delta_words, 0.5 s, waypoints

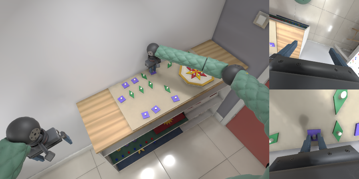R 65 961 850, 0 100 0, -84 0 -54, 23. L -377 667 185, 0 100 0, -83 0 -55, 110. Base. Camera 990, -6 82 57, 100 8 0

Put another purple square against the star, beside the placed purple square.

R down 1 close 23 L right 0 B500500500
